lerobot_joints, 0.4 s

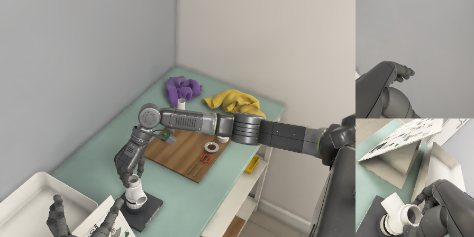R joints 71 12 -53 46 83 -75 -55, 610 -54 160, 0 0 -100, 20 98 0, 23, tips 15 20 124, 15 73 125, 7 43 74, -10 40 66, -21 39 60. L joints 30 38 16 120 69 -54 88, 484 280 520, 42 -89 17, -90 -43 -1, 96, tips 15 12 123, 21 -106 124, 4 -106 125, -13 -107 122, -28 -104 102. Torso joints 364. Base. Camera 139 614 1142, 32 -68 -66, -90 -44 2
{"right_j1.pos": 70.7, "right_j2.pos": 11.6, "right_j3.pos": -53.3, "right_j4.pos": 45.6, "right_j5.pos": 83.1, "right_j6.pos": -75.2, "right_j7.pos": -55.1, "right_grip.pos": 24, "right_thumb_x.pos": 15.1, "right_thumb_y.pos": 20.0, "right_thumb_z.pos": 124.5, "right_index_x.pos": 15.3, "right_index_y.pos": 73.1, "right_index_z.pos": 125.5, "right_middle_x.pos": 6.5, "right_middle_y.pos": 43.3, "right_middle_z.pos": 73.7, "right_ring_x.pos": -10.0, "right_ring_y.pos": 39.9, "right_ring_z.pos": 65.9, "right_little_x.pos": -21.0, "right_little_y.pos": 39.4, "right_little_z.pos": 59.6, "left_j1.pos": 29.8, "left_j2.pos": 37.8, "left_j3.pos": 15.9, "left_j4.pos": 119.9, "left_j5.pos": 68.8, "left_j6.pos": -54.1, "left_j7.pos": 87.6, "left_grip.pos": 100, "left_thumb_x.pos": 15.0, "left_thumb_y.pos": 12.0, "left_thumb_z.pos": 123.1, "left_index_x.pos": 21.1, "left_index_y.pos": -105.6, "left_index_z.pos": 124.2, "left_middle_x.pos": 4.0, "left_middle_y.pos": -106.2, "left_middle_z.pos": 125.3, "left_ring_x.pos": -12.6, "left_ring_y.pos": -106.9, "left_ring_z.pos": 121.5, "left_little_x.pos": -28.1, "left_little_y.pos": -104.4, "left_little_z.pos": 102.2, "t1.pos": 363.6, "forward.pos": 0.0, "left.pos": 0.0, "turn_left.pos": 0.0}

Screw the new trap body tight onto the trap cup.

{"right_j1.pos": 70.4, "right_j2.pos": 12.3, "right_j3.pos": -53.4, "right_j4.pos": 47.5, "right_j5.pos": 82.0, "right_j6.pos": -74.1, "right_j7.pos": -51.3, "right_grip.pos": 7, "right_thumb_x.pos": 16.1, "right_thumb_y.pos": 29.8, "right_thumb_z.pos": 122.7, "right_index_x.pos": 16.2, "right_index_y.pos": 62.4, "right_index_z.pos": 123.8, "right_middle_x.pos": 6.5, "right_middle_y.pos": 43.3, "right_middle_z.pos": 70.7, "right_ring_x.pos": -10.0, "right_ring_y.pos": 39.9, "right_ring_z.pos": 63.9, "right_little_x.pos": -21.0, "right_little_y.pos": 39.4, "right_little_z.pos": 57.6, "left_j1.pos": 29.7, "left_j2.pos": 37.8, "left_j3.pos": 16.0, "left_j4.pos": 119.9, "left_j5.pos": 68.8, "left_j6.pos": -54.1, "left_j7.pos": 87.7, "left_grip.pos": 100, "left_thumb_x.pos": 15.0, "left_thumb_y.pos": 11.9, "left_thumb_z.pos": 123.1, "left_index_x.pos": 21.1, "left_index_y.pos": -105.6, "left_index_z.pos": 124.2, "left_middle_x.pos": 4.0, "left_middle_y.pos": -106.2, "left_middle_z.pos": 125.3, "left_ring_x.pos": -12.6, "left_ring_y.pos": -106.9, "left_ring_z.pos": 121.5, "left_little_x.pos": -28.2, "left_little_y.pos": -104.3, "left_little_z.pos": 102.2, "t1.pos": 363.6, "forward.pos": 0.0, "left.pos": 0.0, "turn_left.pos": 0.0}
